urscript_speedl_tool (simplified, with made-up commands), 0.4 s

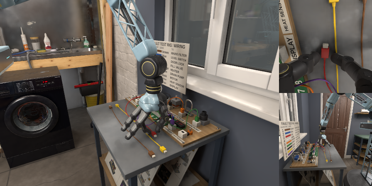R 50 419 639, 0 100 -1, -94 0 -33, 20, tips 0 -23 176, 30 123 159, 0 21 178, -30 125 157. Base. Camera 447, -1 36 93, 100 2 0

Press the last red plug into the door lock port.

speedl(in_tool([0.000, 0.001, 0.011, 0.00, 0.00, 0.00]), a=5)
rq_move(221)
set_thumb([0.000, 0.000, 0.000])
set_index([0.000, 0.000, 0.000])
set_middle([0.000, 0.000, 0.000])
set_ring([0.000, 0.000, 0.000])
set_base([0.000, 0.000, 0.000])
